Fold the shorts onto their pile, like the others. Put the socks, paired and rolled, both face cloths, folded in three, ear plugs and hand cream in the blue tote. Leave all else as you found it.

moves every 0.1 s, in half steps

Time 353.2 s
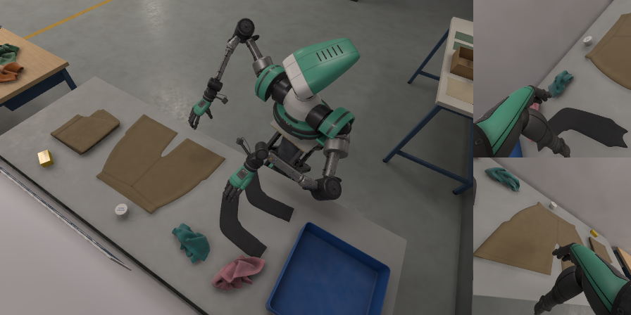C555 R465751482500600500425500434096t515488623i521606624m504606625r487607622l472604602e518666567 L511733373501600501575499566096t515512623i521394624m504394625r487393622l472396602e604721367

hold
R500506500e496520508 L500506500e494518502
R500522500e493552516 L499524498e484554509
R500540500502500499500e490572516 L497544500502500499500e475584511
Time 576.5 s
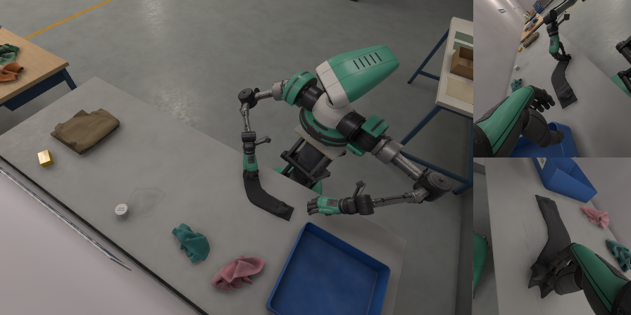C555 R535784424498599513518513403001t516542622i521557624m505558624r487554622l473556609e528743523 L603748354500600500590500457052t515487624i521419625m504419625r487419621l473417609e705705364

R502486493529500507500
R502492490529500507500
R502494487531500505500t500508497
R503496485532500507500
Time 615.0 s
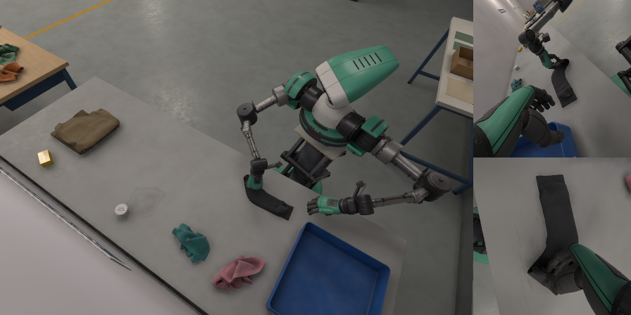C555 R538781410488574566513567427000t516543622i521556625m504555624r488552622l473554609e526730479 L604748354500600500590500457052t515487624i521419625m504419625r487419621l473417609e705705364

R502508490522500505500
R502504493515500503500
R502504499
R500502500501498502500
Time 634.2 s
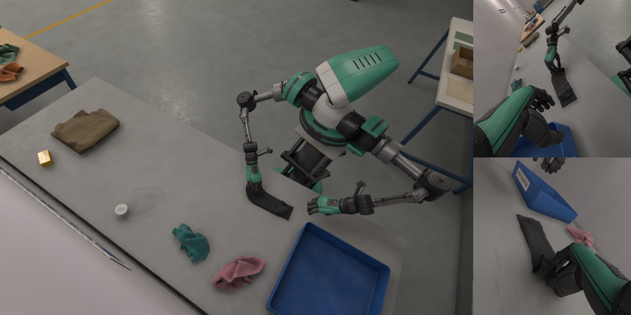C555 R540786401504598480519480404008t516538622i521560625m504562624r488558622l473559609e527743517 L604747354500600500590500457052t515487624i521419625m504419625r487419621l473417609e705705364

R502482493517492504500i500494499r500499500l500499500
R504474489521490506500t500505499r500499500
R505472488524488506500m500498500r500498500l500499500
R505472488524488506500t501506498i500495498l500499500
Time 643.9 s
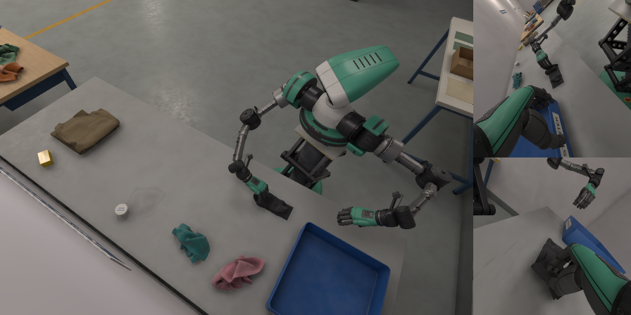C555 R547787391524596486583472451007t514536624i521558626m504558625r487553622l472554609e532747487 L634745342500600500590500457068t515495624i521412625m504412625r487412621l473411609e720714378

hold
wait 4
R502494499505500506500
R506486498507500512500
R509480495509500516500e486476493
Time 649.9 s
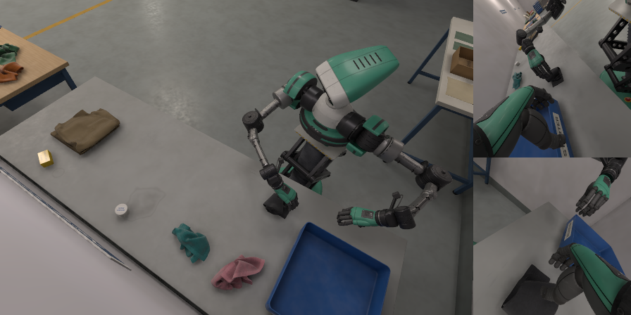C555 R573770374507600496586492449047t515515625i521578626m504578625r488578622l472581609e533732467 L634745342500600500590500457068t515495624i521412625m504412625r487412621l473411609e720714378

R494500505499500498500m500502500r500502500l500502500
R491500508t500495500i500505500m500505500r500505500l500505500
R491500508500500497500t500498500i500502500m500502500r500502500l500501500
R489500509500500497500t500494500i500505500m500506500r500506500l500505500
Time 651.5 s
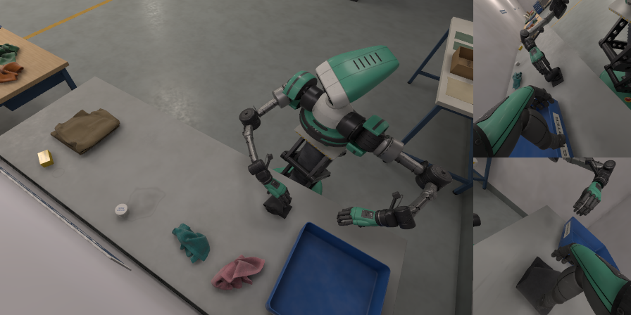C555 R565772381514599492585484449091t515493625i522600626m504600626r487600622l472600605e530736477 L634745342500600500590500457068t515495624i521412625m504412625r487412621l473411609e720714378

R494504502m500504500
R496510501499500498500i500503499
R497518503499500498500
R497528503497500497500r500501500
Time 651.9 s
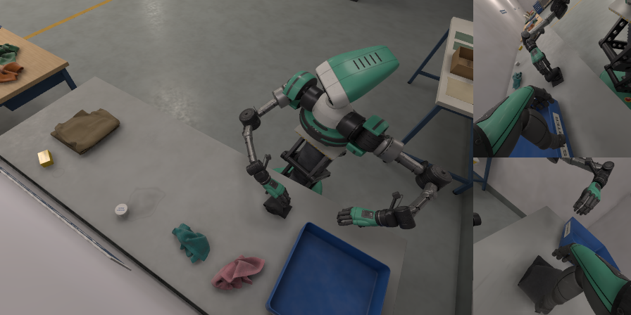C555 R564775381516598491584482450096t515491624i521603625m504604626r487604622l472603603e530738478 L634745342500600500590500457068t515495624i521412625m504412625r487412621l473411609e720714378

R498534501t500499500i500501500m500501500e502510506
R497536500497500497500l500501500
R497534500r500501500
R500530500499500498500
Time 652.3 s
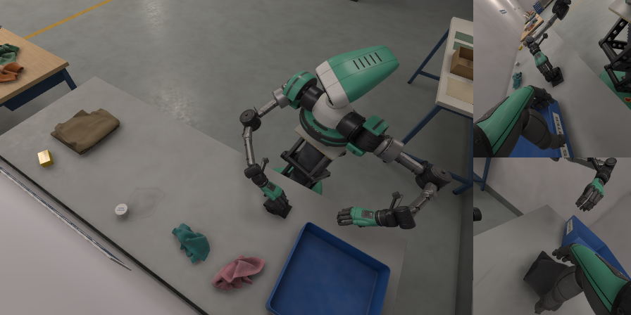C555 R563782382518598489584479450096t515490624i521604625m504604626r487605622l472602604e531741479 L634745342500600500590500457068t515495624i521412625m504412625r487412621l473411609e720714378

R500520500499500498500t500502501i500498501m500498500r500498500l500499500
R498512501499500496500t500504501i500497501m500499500r500497500
Rt500508502i500496501m500498500r500493500l500497501
R498500501499500498500t500504500i500496500m500497499r500497500l499500500
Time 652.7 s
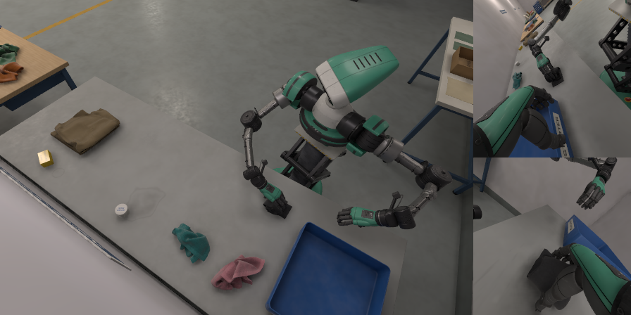C555 R563785382520597489584477450093t514494625i521601626m504603626r487601622l473597606e532743479 L634745342500600500590500457068t515495624i521412625m504412625r487412621l473411609e720714378

R500500500i500497500m500496500r500497500
Rt501498500i500501500m500501500r500497500l499502499
Rt501503501i500499500m500499500r500496500l499500500
Rt500498500i500499500m500498500r500500499l500503499
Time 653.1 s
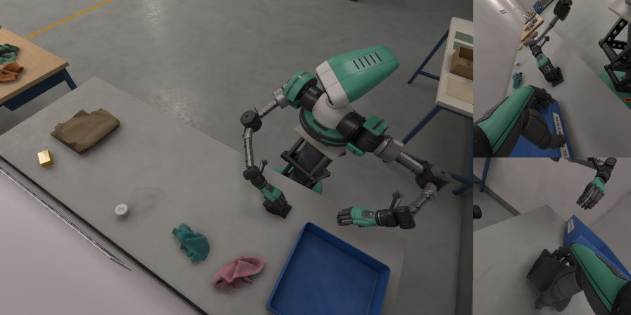C555 R563786382520597488584477450090t515496625i521599626m504601625r487597622l473595607e532743479 L634745342500600500590500457068t515495624i521412625m504412625r487412621l473411609e720714378

Ri500501500m500499500r500499500l500502499
Rt500503500i500498500m500498500r500498500l500501500
Rt500499500i500501500m500499500r500499500l499501499
R500498500499500498500t500503501i500498500r500498500l499500500
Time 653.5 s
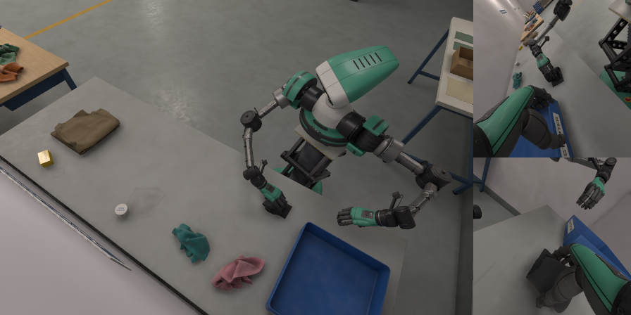C555 R563786382520597488584477450086t515497625i521597626m504599625r487595622l473596607e532743479 L634745342500600500590500457068t515495624i521412625m504412625r487412621l473411609e720714378

R498500501t500500499i500499499m500497500
R498502501499500498500t500506499i500497499m500495500r500496500l500497501
Rt500506499i500496500m500495500r500496500l500496502
R501500502499500498500t500507499i500495500m500495500r500495500l500496502
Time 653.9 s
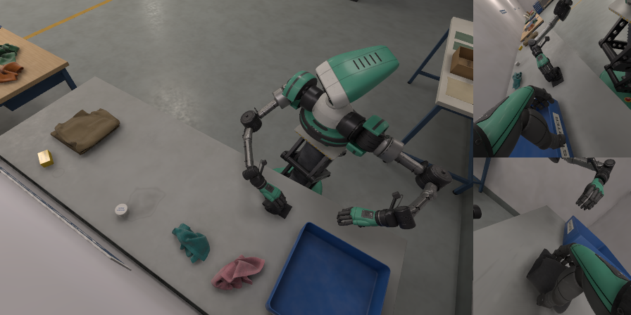C555 R563786382521597487583475451078t515501625i521595625m504594625r487592622l472594607e532743479 L634745342500600500590500457068t515495624i521412625m504412625r487412621l473411609e720714378

Rt500504500i500494500m500495500r500495500l500496502
R500500500500500497500t500504500m500495500r500495500l501495501
R500500500t500505500i500495500m500495500r500495500l500495501
R500500500499500498500i500495500m500495500r500495500l500495500
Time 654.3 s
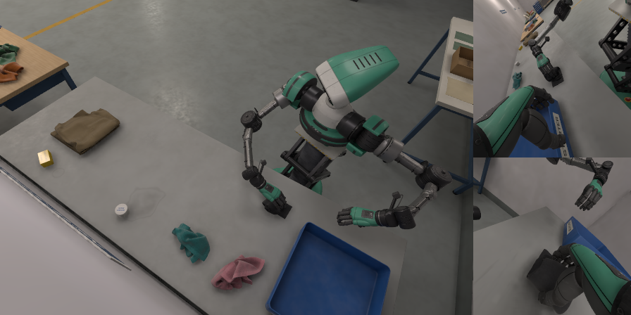C555 R563786382523597487583474451066t515507624i521588625m504588625r487586622l473587609e533744480 L634745342500600500590500457068t515495624i521412625m504412625r487412621l473411609e720714378

R498500501499500498500t500504500i500494500m500495500r500495500l500496500
R498500501499500498500t500504500i500495500m500495500r500495500l500496500
R500500500499500498500t500505500i500495500m500495500r500495500l500496500
R500500500499500498500i500495500m500495500r500495500l500496500
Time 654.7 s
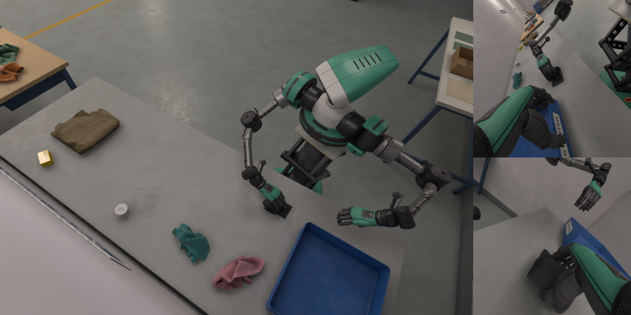C555 R563786382524596486583473451055t515512624i521581625m504582625r487580622l473582609e533744480 L634745342500600500590500457068t515495624i521412625m504412625r487412621l473411609e720714378

R500500500499500498500t500505500i500495500m500495500r500495500l500496500
R500500500499500498500i500495500m500495500r500495500l500496500
R500498500499500498500t500505500i500495500m500495500r500495500l500496500
R498498501497500497500t500504500i500495500m500495500r500495500l500496500
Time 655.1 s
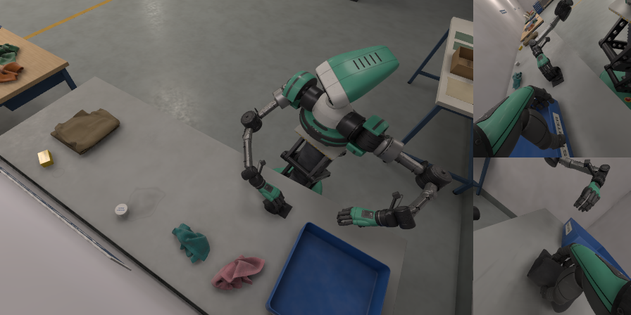C555 R563786382525596485582471451044t515516624i521575625m504575625r487574622l473576609e533745480 L634745342500600500590500457068t515495624i521412625m504412625r487412621l473411609e720714378

Rt500505500i500495500m500495500r500495500l500496500
Rt500509500i500495500m500495500r500495500l500496500
R500500500500500497500t500505500i500495500m500495500r500495500l500496500
Rt500505500i500495500m500495500r500495500l500496500
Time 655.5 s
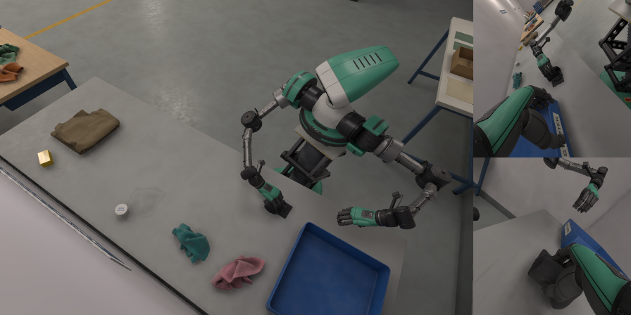C555 R563786382526595484582469451031t515523625i521569625m504569625r487567622l473571609e533745481 L634745342500600500590500457068t515495624i521412625m504412625r487412621l473411609e720714378

R501500502499500498500t500505500i500495500m500495500r500495500l500495500
Ri500495500m500495500r500495500l500495500
R500500500499500498500t500507500i500494500m500495500r500495500l500495500
Ri500494500m500494500r500495500l500495500
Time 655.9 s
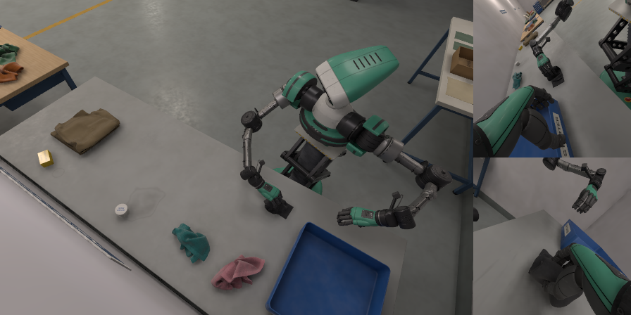C555 R563786382527595484581468452021t515527625i521564626m504563626r487561622l473565609e533745481 L634745342500600500590500457068t515495624i521412625m504412625r487412621l473411609e720714378

R500498500499500498500t500506500i500494500m500494500r500496500l500494500
Rt500507499i500493499m500494499r500494500l500494500
Rt500508499i500492499m500494499r500494500l500494500
Rt500504499i500492499m500494499r500494500l500494500
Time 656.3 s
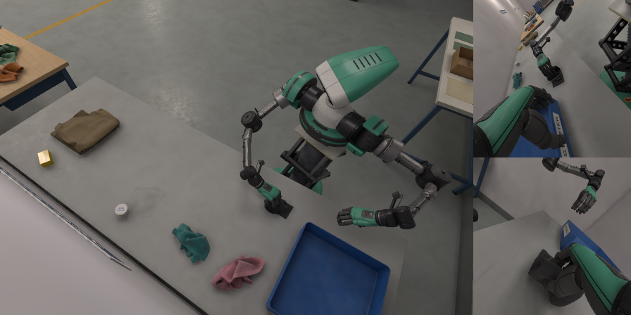C555 R563786382528594483581467452014t515530625i521559626m504558626r487555622l473558610e533746481 L634745342500600500590500457068t515495624i521412625m504412625r487412621l473411609e720714378

Ri500492499m500494499r500494499l500494500
Ri500497499m500493499r500493499l500494500
Rm500493499l500495500
Rm500493499
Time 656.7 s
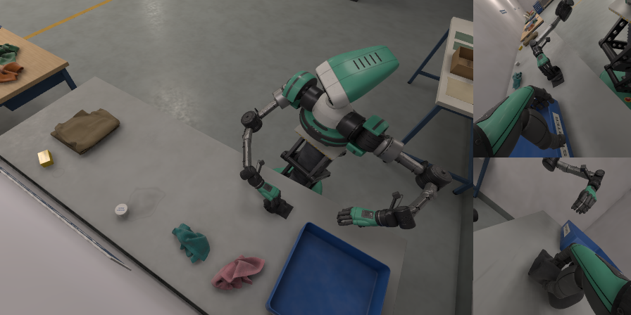C555 R563786382528594483581467452013t515527626i521557626m504554627r487549622l472551610e533746481 L634745342500600500590500457068t515495624i521412625m504412625r487412621l473411609e720714378

Rt500508499i499496499m500497499
Rt500513497i499493498m500497497
Rt501517496i499491497m500495497
Rt501517496
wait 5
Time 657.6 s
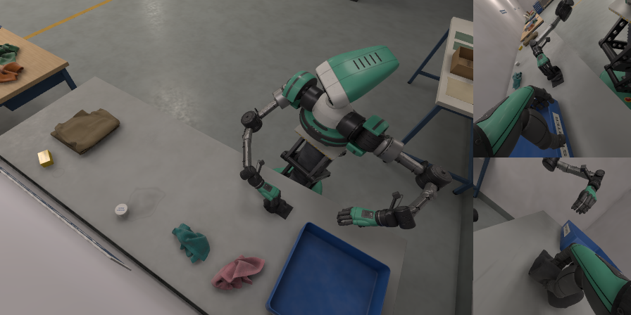C555 R563786382528594483581467452011t515529626i521556626m503554627r487548622l472549610e533746481 L634745342500600500590500457068t515495624i521412625m504412625r487412621l473411609e720714378

R500496500504500505500
R501490502507500512500
R503486500510500518500
R503482500512500521500
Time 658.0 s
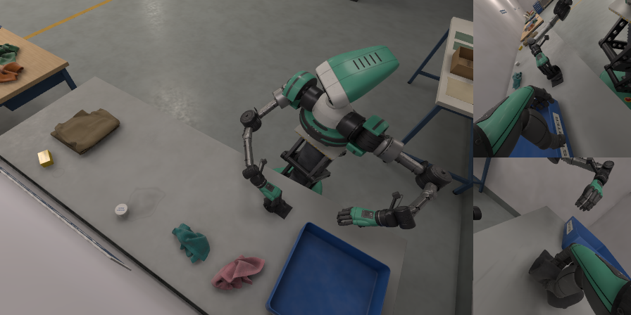C555 R563784382519598489584478450011t515529626i521556626m503554627r487548622l472549610e532743480 L634745342500600500590500457068t515495624i521412625m504412625r487412621l473411609e720714378

R504480499515500524500
R502480499516500526500
R502482499516500528500
R503484500516500528500e495458470
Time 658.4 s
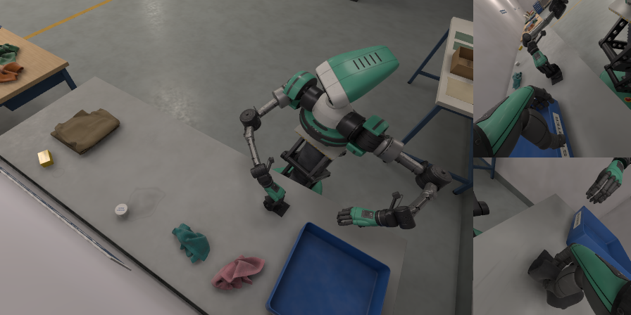C555 R563780382499600500586501449011t515529626i521556626m503553627r487548622l472549610e530735474 L634745342500600500590500457068t515495624i521412625m504412625r487412621l473411609e720714378

R503488500516500528500e498458470
R502492499516500528500
R502494499516500528500
R503498500518502527500
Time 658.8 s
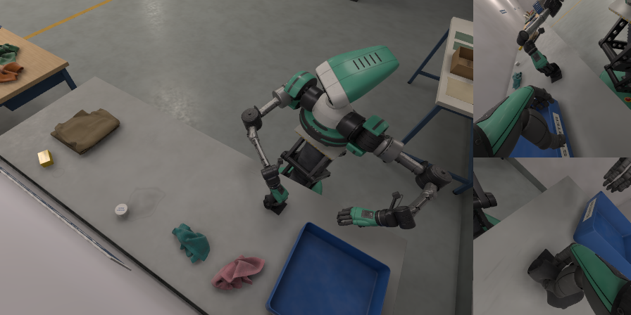C555 R562778382479597512583524451011t515529626i521556626m503553627r487548622l472549610e531728467 L634745342500600500590500457068t515495624i521412625m504412625r487412621l473411609e720714378

R501500502517502530500
R501500502519500531500
R500500500520500533500
R500500500520500533500
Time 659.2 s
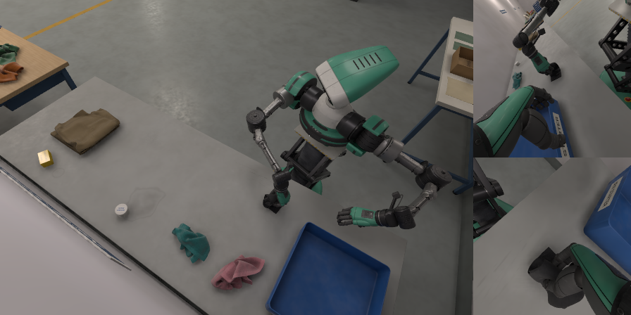C555 R561778383458587526575550456011t515529626i521556626m503553626r487548622l472549610e536722459 L634745342500600500590500457068t515495624i521412625m504412625r487412621l473411609e720714378

R500502500520500533500
R500502500519500531500
R500502500516500528500
R501500502512500524500
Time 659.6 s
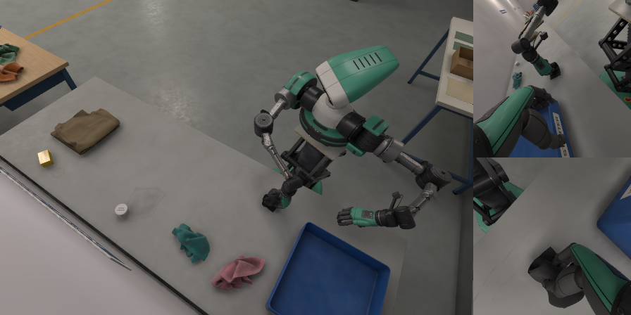C555 R560778383440571536561570464011t515529626i521555626m503553626r487548622l472549610e544718450 L634745342500600500590500457068t515495624i521412625m504412625r487412621l473411609e720714378

R498500501510500518500
R498500501507500515500
hold
hold
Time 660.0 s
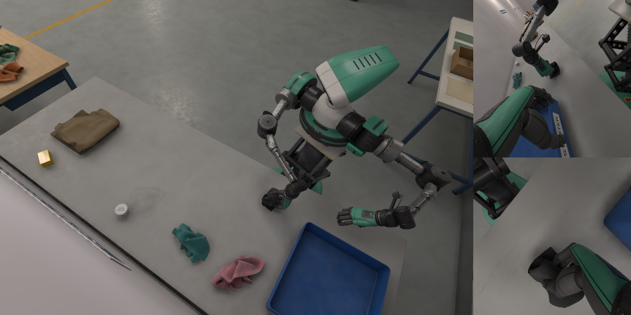C555 R560778384434565539555576467011t515529626i521555626m503553626r487548622l472549610e548717447 L634745342500600500590500457068t515495624i521412625m504412625r487412621l473411609e720714378

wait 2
R498500501501500502500
B500500501
R498500504 B500500502
R497500505 B500501504
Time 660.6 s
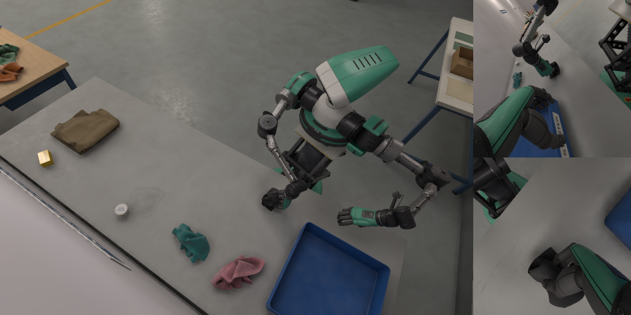C555 R560778384434564539555577467011t515529626i521555626m503553626r487548622l472549610e548717447 L634745342500600500590500457068t515495624i521412625m504412625r487412621l473411609e720714378

R494500508500502500500 B501501505
R492500509500504500500 B501501506
R488500510 B501501507
R488498513500504500500 B501501509
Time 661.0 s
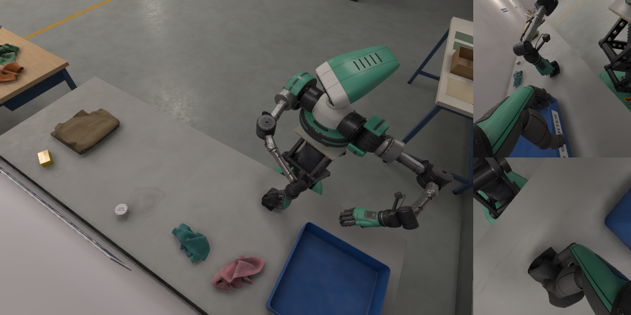C555 R560778384434564539555577467011t515529626i521555626m503553626r487548622l472549610e546717446 L637745341500600500591500459068t515495624i521412625m504412625r487412621l473411609e722714379

R489498515500504500500e485492510 B501501510
R486500514500504500500 B500502511
R484498516500506500500 B501502512
R484498519502506499500 B501502513
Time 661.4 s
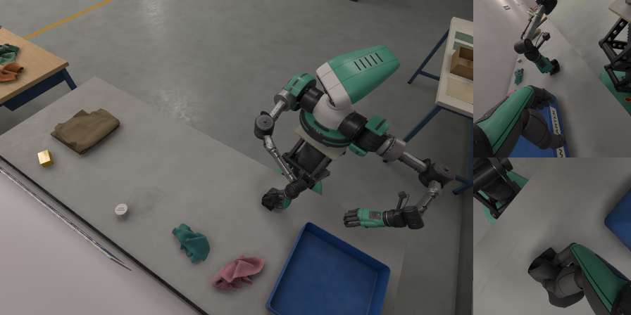C555 R560778384434564539555577467011t515529626i521555626m503553626r487548622l472549610e543716445 L642745341500600500592500462068t515495624i521412625m504412625r487412621l473411609e725714381

R480500520500506500500 B501502514
R478500521500506500500 B501503515
R480498522501506502500 B502503517
R478500524501508502500 B502502517
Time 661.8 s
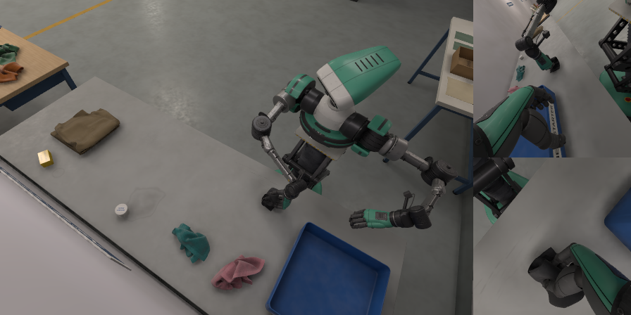C555 R560778384434564539555577467011t515529626i521555626m503553626r487548622l472549610e540717444 L648745340500600500594500466068t515495624i521412625m504412625r487412621l473411609e729714384

R477500525500508500500 B502502518
R474498528500508500500 B501503519
R474498528500508500500 B501503520
R476500528501508502500 B502503521
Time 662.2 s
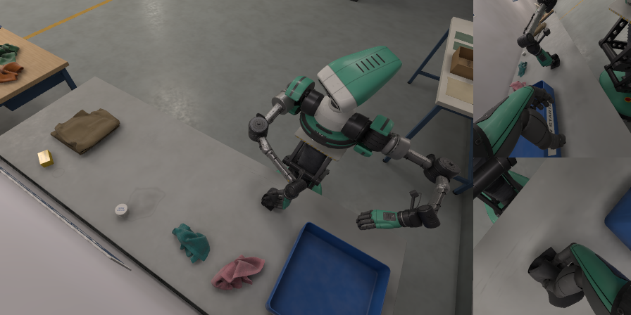C555 R560778384434564539555576467011t515529626i521555626m503553626r487548622l472549610e536717442 L655745340500600500596500472068t515495624i521412625m504412625r487412621l473411609e734714389

R474500528501508502500 B502504521
R469500529500510500500 B502504522
R469500531500510500500 B502503522
R470498533500510500500e472494529 B502503523
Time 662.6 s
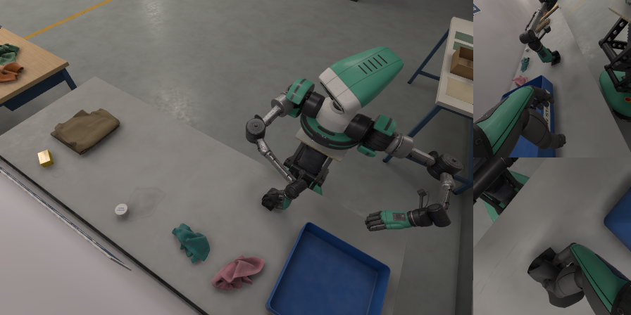C555 R560778384434564539555577467011t515529626i521555626m503553626r487548622l472549610e533717440 L665745339500600500598500478068t515495624i521412625m504412625r487412621l473411609e740714394

R470498533502510499500e472492529 B502504524
R470498533502510499500 B502504524
R469500531501510502500 B502503524
R467500533501510502500 B502504525
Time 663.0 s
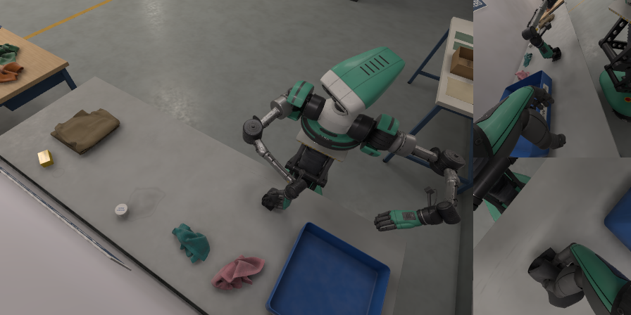C555 R560778384434564539555577467011t515529626i521555626m503553626r487548622l472549610e529716437 L675745340500600500599500485068t515495624i521412625m504412625r487412621l473411609e746714400

R467500536500510500500 B502504525
R469500534500510500500 B502504525
R469498534500510500500 B502503525
R467500536501510502500 B502504525
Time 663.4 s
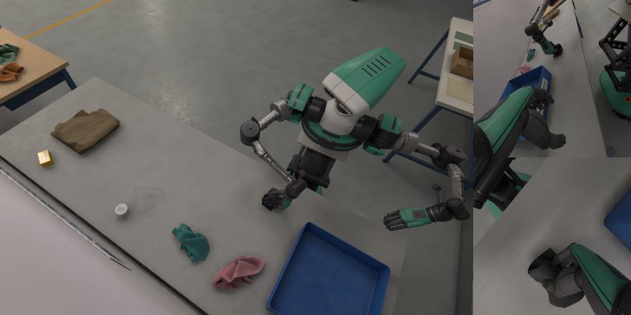C555 R560778384434564539556576467011t515529626i521555626m503553626r487548622l472549610e526716435 L685745342500600500600500493068t515495624i521412625m504412625r487412621l473411609e752714407

R466500534501510502500 B502504525
R469500534500510500500 B503504525
R469498534500510500500 B503504525
R467500533500510500500 B502504525
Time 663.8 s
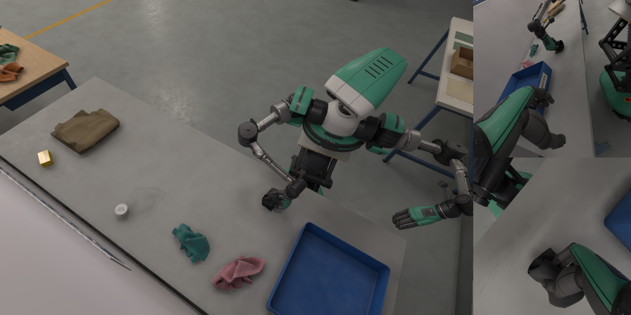C555 R560778383434564539555577467011t515529626i521555626m503553626r487548622l472549610e524716433 L695745344500600500600500500068t515495624i521412625m504412625r487412621l473411609e757714413

R469500531501510502500e477490535 B502503524
R470498533501510502500 B502503524
R470498533500510500500 B502504524
R470502533502510499500 B502504523
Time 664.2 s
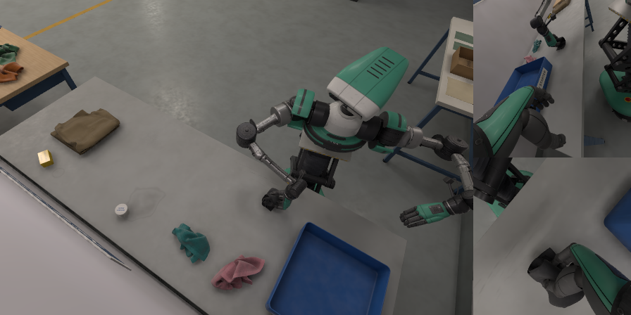C555 R560778383434564539555577467011t515529626i521555626m503553626r487548622l472549610e522715431 L705745347500600500600500507068t515495624i521412625m504412625r487412621l473411609e761714421

R470500530500510500500 B502503522
R472500529501508502500 B502503522
R472500529501508502500 B502503522
R472500529500508500500 B501503521
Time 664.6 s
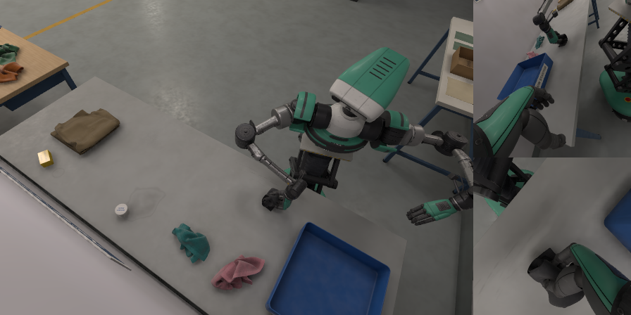C555 R560778383434564539555577468011t515529626i521555626m503553626r487548622l472549610e521715429 L713745350500600500599500514068t515495624i521412625m504412625r487412621l473411609e765714428

R474498528500508500500 B501503520
R475498526500508500500 B502503519
R478500524500508500500 B502503518
R477500522501508502500 B502503517
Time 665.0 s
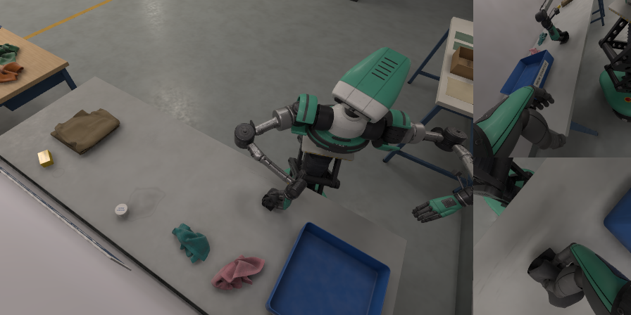C555 R560778383434564539556576467011t515529626i521555626m503553626r487548622l472549610e520714429 L721745354500600500598500520068t515495624i521412625m504412625r487412621l473411609e767714434

R480500522501506502500 B501503517
R481500521500506500500 B501502516
R481500521500506500500 B501502514
R481498518500506500500 B501502513
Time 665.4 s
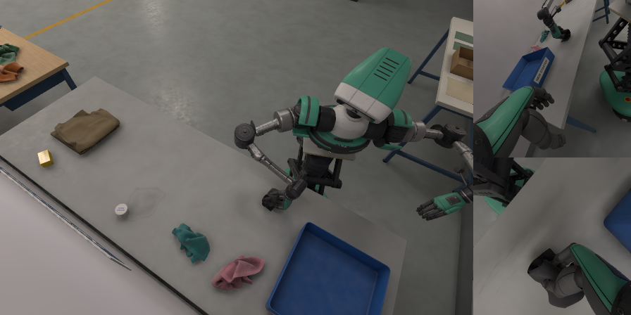C555 R561778383434564539555577467011t515529626i521555626m503553626r487548622l472549610e519713428 L727745357500600500597500524068t515495624i521412625m504412625r487412621l473411609e769714439

R484500516 B501502513
R486500514500504500500 B501502512
R488500513500504500500 B501502510
R489498512500504500500 B501501508
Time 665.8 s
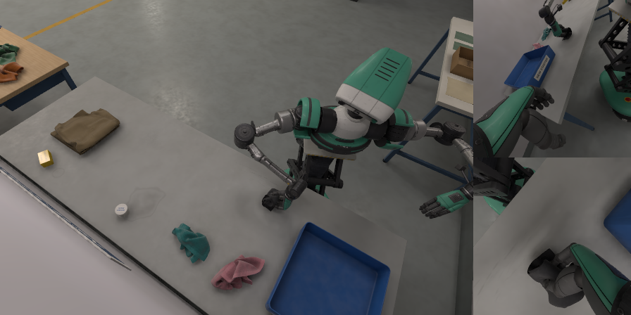C555 R561778383434564538556577468011t515529626i521555626m503553626r487548622l472549610e520713427 L731745359500600500596500528068t515495624i521412625m504412625r487412621l473411609e771714443

R491498511 B501501507
R491500508500502500500 B501501507
R492500506 B501501506
R494500505501502502500 B500501504
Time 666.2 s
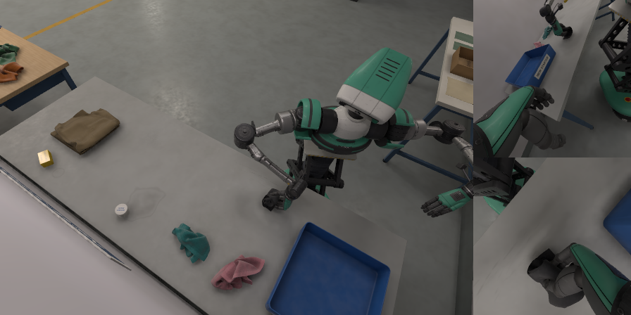C555 R561778383434564538556576468011t515529626i521555626m503553626r487548622l472549610e519712427 L733745361500600500595500530068t515495624i521412625m504412625r487412621l473411609e771714445

B500500502
R500498503500502500500
R498498501
hold
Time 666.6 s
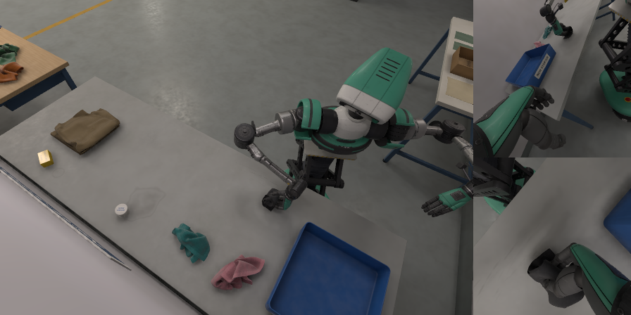C555 R560778383434564539555577468011t515529626i521555626m503553626r487548622l472549610e519712427 L733745361500600500595500530068t515495624i521412625m504412625r487412621l473411609e771714446

hold
hold
R502480499
R505458496
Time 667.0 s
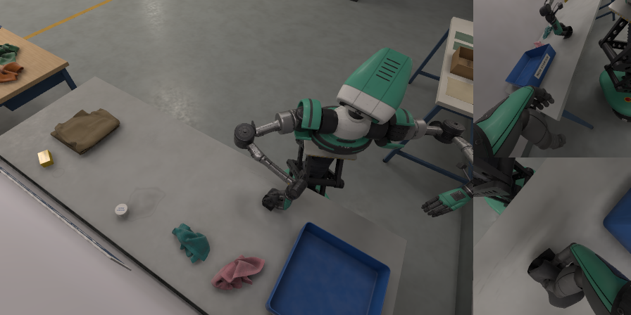C555 R561776383434564539555577468011t515529626i521555626m503553626r487548622l472549610e519712427 L733745361500600500595500530068t515495624i521412625m504412625r487412621l473411609e771714446

R508442494499500498500
R511434491
R514428486
R517426483499498498500
